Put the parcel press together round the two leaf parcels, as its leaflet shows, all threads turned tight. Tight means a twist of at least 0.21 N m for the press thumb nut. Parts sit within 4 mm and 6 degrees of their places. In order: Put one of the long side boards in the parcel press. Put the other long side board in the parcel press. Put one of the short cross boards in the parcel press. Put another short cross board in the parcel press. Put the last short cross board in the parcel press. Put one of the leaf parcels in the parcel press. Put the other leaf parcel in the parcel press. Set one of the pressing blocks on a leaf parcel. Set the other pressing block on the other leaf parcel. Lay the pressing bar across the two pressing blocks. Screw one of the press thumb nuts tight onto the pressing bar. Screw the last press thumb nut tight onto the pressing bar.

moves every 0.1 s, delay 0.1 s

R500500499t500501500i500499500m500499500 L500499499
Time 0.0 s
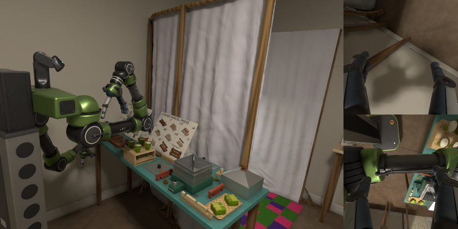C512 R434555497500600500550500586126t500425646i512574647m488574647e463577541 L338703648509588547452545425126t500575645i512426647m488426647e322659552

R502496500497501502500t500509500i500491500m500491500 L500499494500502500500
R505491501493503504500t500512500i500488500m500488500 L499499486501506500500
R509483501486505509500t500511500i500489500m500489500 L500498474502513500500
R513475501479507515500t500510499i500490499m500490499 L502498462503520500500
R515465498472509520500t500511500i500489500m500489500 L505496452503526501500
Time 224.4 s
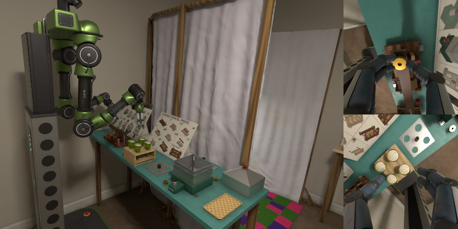C512 R460586560513599509511508401069t500456645i512543647m488542647e388580512 L380619671496600498590504543019t500518644i512482646m488482646e321580594

L499488499
hold
hold
hold
hold
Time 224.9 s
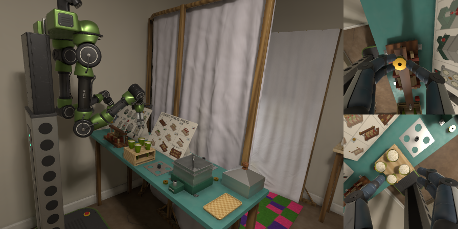C512 R460586560513599509511508401069t500456645i512543647m488542647e388580512 L380616671496600498590504543019t500518644i512482646m488482646e322580594

L497489503
L494479510
L486474527501498499500
L477476545501497498500
L470486560501496498500
L466495568501496498500
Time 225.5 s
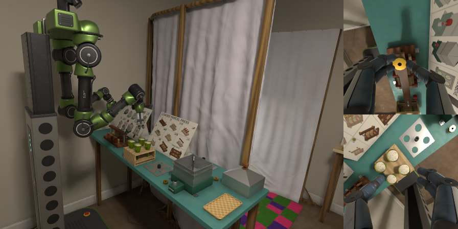C512 R461586560513599509511508401069t500456645i512543647m488542647e388580512 L376608681497600499589503545019t500518644i512482646m488482646e326580602

L467503565501496498500
L470506558
L476506545501497499500
L482505533
L489503519
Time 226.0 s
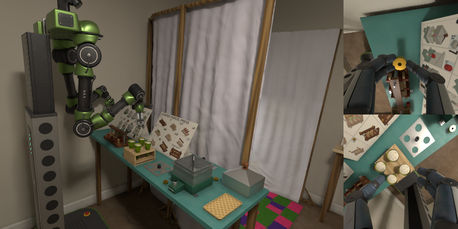C512 R460586560513599509511508401069t500456645i512543647m488542647e388580512 L365610705500600499587501549019t500518644i512482646m488482646e329578618

hold
L498499503501500500500
L499499500
hold
hold
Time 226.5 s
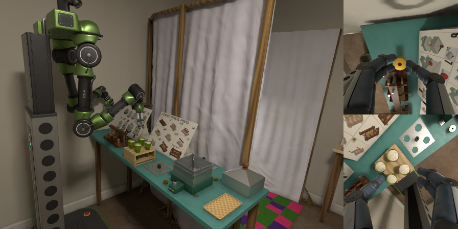C512 R460586560513599509511508401069t500456645i512543647m488542647e388580512 L363611709500600500587500549019t500518644i512482646m488482646e329578619

hold
B500499500
B500495500
B500487500
B500478500
B500469500
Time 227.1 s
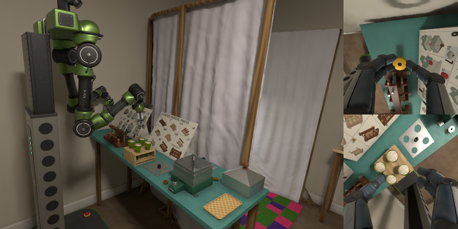C512 R462585558513599509511507401069t500456645i512543647m488542647e392580508 L365611707500600500587500549019t500518644i512482646m488482646e333578615

B500461500
B500453500
B500447500
B500442500
B500438500
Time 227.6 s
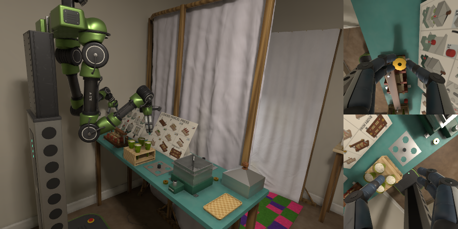C512 R479586539513599509511507401069t500456645i512543647m488542647e409580488 L382611687500600500587500549019t500518644i512482646m488482646e350578595

B500435500
B500432500
B500431500
B499432500
B499435500
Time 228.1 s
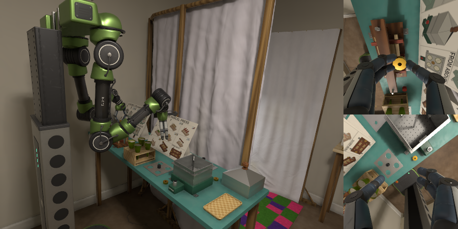C512 R503586511513599509511508401069t500456645i512543647m488542647e433580459 L406611659500600500587500549019t500518644i512482646m488482646e374578567

B500438500
B500442500
B500447500
B500453500
B500460500
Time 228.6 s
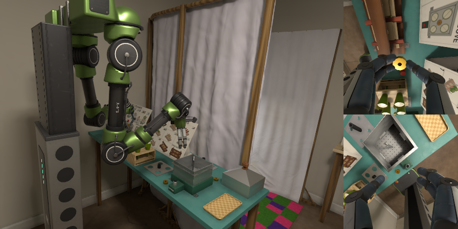C512 R524586486513599509511508401069t500456645i512543647m488542647e453580436 L427610635500600500587500549019t500518644i512482646m488482646e394578543

B500468500
B500477500
B500487500
hold
hold
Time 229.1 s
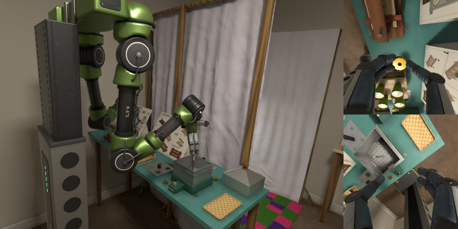C512 R533586476513599509511508401069t500456645i512543647m488542647e461580428 L436610624500600500587500549019t500518644i512482646m488482646e402578535

L498500501
hold
hold
hold
hold
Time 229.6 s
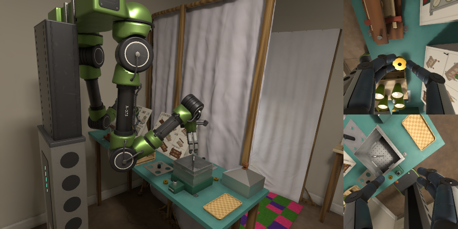C512 R533586477513599509511508401069t500456645i512543647m488542647e460580428 L436611625500600500587500549019t500518644i512482646m488482646e401578535

hold
hold
L500512499
L502526497500500501500
L504547495499500501500
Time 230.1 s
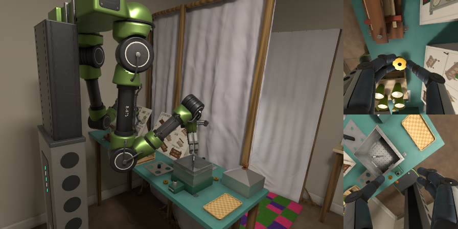C512 R533586477513599509511508401069t500456645i512543647m488542647e460580428 L436612625500600500587500549019t500518644i512482646m488482646e401578535

L505561494499500502500
L504567494499500502500
L504564495
L502553496500500501500
L501540497
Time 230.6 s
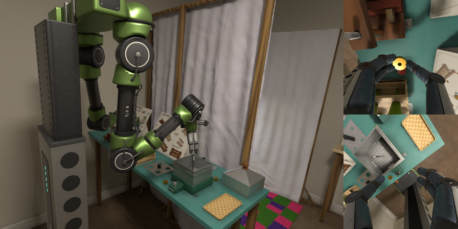C512 R533586476513599509511508401069t500456645i512543647m488542647e460580428 L438636623498600498587503549019t500518644i512482646m488482646e401579532

L500523498
L500511498
hold
hold
hold
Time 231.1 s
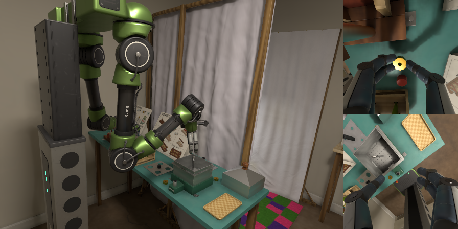C512 R533586476513599509511508401069t500456645i512543647m488542647e460580428 L438645623497600498587503549019t500518644i512482646m488482646e401579532

hold
L500504499
L500510499
L500513499
L500512499
L500508499
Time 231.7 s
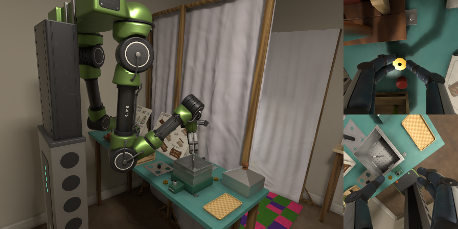C512 R533586476513599509511508401069t500456645i512543647m488542647e460580428 L438648623497600498587503549019t500518644i512482646m488482646e402579533

hold
hold
hold
Lt500486495i500513495m500513495
L500499499t500495499i500504499m500505499
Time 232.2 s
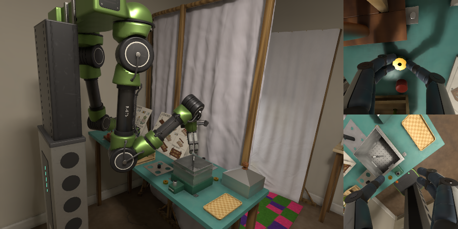C512 R533586476513599509511508401069t500456645i512543647m488542647e460580428 L438649623497600498587503549019t500518644i512482646m488482646e402578533

L500498499t500501500i500499500m500499500
Lt500502500i500498500m500498500
L499497499t500503500i500497500m500497500
L499495500t500503500i500496500m500496500
L499486499t500510500i500490500m500490500
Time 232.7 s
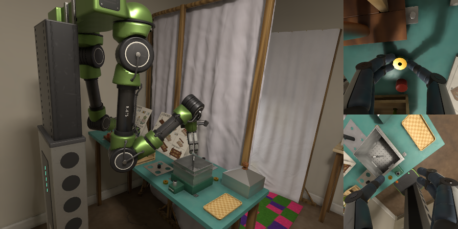C512 R533586476513599509511508401069t500456645i512543647m488542647e460580428 L438649623497600498587503549027t500522645i512479646m488479646e402579533

L501475498500501500500t500508500m500492500
L508464495500505499500i500494500
L517456491501510498500m500497500
L530455484501519496500i500499500
L541457477502526495500
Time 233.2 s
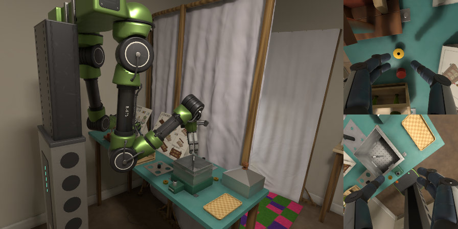C512 R533586476513599509511508401069t500456645i512543647m488542647e460580428 L443635620499600500591501541043t500530645i512471646m488470646e402579531

L550463472503532494500
L556468469504535493500
L559473467505537493500
L560476467506538493500
L561477467507538493500
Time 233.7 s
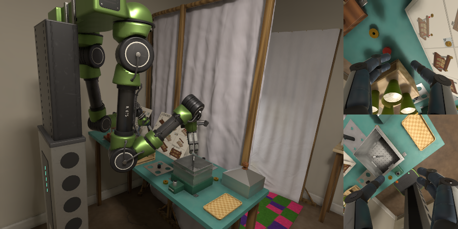C512 R533586476513599509511508401069t500456645i512543647m488542647e460580428 L464623608508600504600492494043t500530645i512470646m488470646e404579530

L561478466508538493500
L561479466509538494500
L561479466509539494500
L561479466510539495500
L561479467511538495500
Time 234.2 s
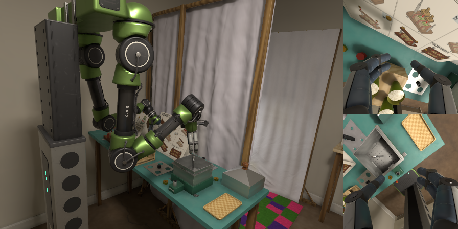C512 R533586476513599509511508401069t500456645i512543647m488542647e460580428 L489614595519598509581489443043t500530645i512470646m488470646e411577533

L561479466512537496500
L561479466512537496500
L560479466513536497500
L559479468514535497500
L554481470513532497500
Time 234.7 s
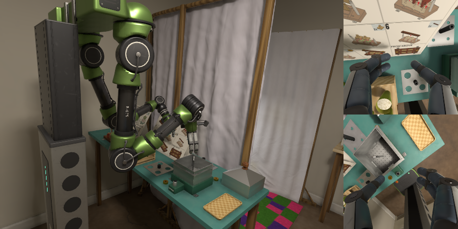C512 R533586476513599509511508401069t500456645i512543647m488542647e460580428 L514606581530594514542500409043t500530645i512470646m488470646e424574537

L547483474512529498500
L537486479510523499500
L527489484508517499500
L516493490505510499500
hold
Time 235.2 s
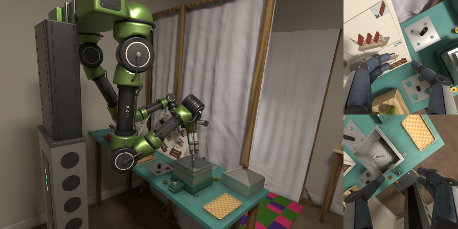C512 R533586476513599509511508401069t500456645i512543647m488542647e460580428 L529601572537592516512513402043t500530645i512470646m488470646e435569538

L502498498
hold
hold
hold
B500494500
B500485500
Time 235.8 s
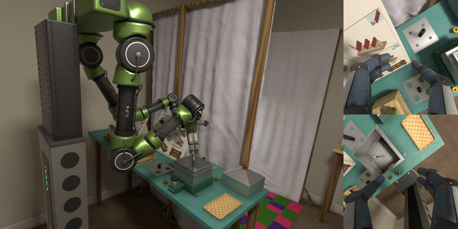C512 R533586476513599509511507401069t500456645i512543647m488542647e461580427 L530601572537591516511513401043t500530645i512470646m488470646e436569537

B500474500
B500464500
B500455500
B500448500
B500443500
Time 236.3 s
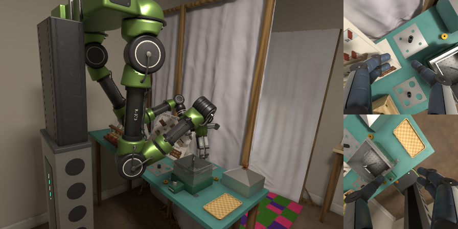C512 R547586460513599509511508401069t500456645i512543647m488542647e475580412 L544601556537591516511513401043t500530645i512470646m488470646e449569521

B500440500
B500439500
B500439500
B500441500
B499445500
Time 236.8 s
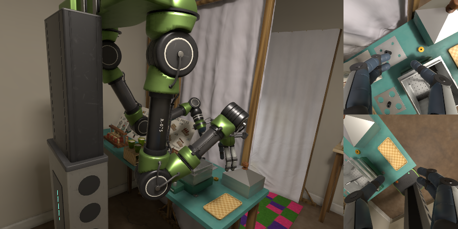C512 R569586434513599509511508401069t500456645i512543647m488542647e496580386 L566601530537591516511513401043t500530645i512470646m488470646e471569496

B499451500
B500458500
B500467500
B500478500
B500489500
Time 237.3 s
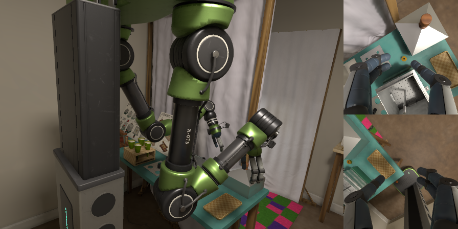C512 R583586418513599509511508401069t500456645i512543647m488542647e510580370 L580601514537591517511513402043t500530645i512470646m488470646e485569480

hold
hold
hold
hold
hold
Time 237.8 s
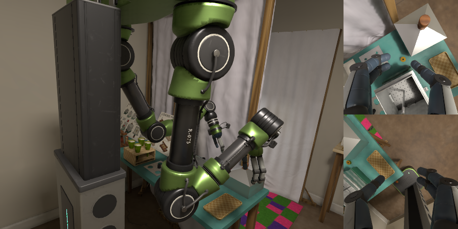C512 R583586419513599509511507401069t500456645i512543647m488542647e510580370 L579601514537591516511513401043t500530645i512470646m488470646e485569479

hold
hold
hold
hold
R498501500 L498501500
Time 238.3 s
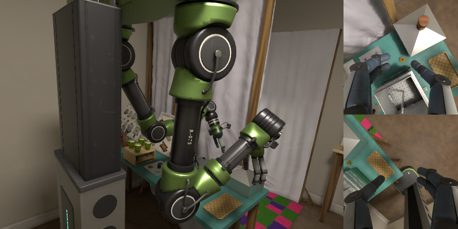C512 R583586418513599509511508401069t500456645i512543647m488542647e510580370 L580601514537591516511513401043t500530645i512470646m488470646e485569479

R499508499e501509500 L499508499e501508501
R499517499e501518500 L499517499e501517501
R499527499e500525500 L499527499e500525500
R499532500e498527499 L499532500e500528500
R499532500e498528499 L499532500e500528500
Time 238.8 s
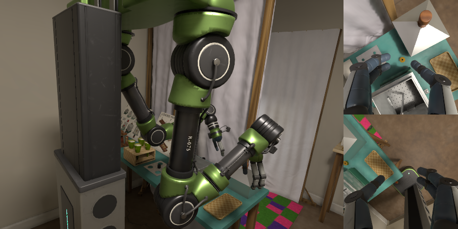C512 R583593418513599509511508401069t500456645i512543647m488542647e510586370 L580608514537591516511513401043t500530645i512470646m488470646e485576479

R499530500e499528500 L499530500e500528500
R499525500e502528501 L499525499e501527501
R499518499e505526502 L499518499e502524501
hold
hold
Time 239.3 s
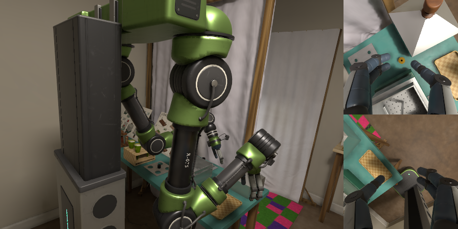C512 R583603418513599509511508401069t500456645i512543647m488542647e510597370 L580618514537591516511513401043t500530645i512470646m488470646e485586479

hold
hold
L499504501498500505500
R499500500 L499510502496500511500
L500519504493500519500
L499528504491500525500
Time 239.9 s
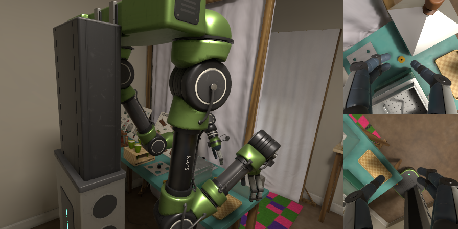C512 R583603418513599509511508401069t500456645i512543647m488542647e510597370 L580620514531594514510511401043t500530645i512470646m488470646e490584482

L499533504491500526500
L498534503492500522500
L497532501495499515500
L497528500497499508500
L497519499
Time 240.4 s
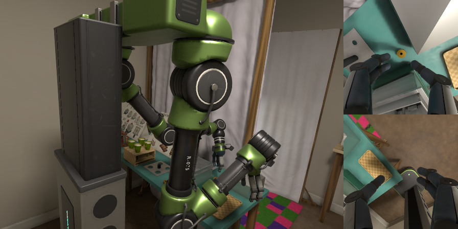C512 R583603418513599509511508401069t500456645i512543647m488542647e510597370 L579634515501600504508504400043t500530645i512470646m488470646e502573488

L498510500
hold
hold
hold
hold
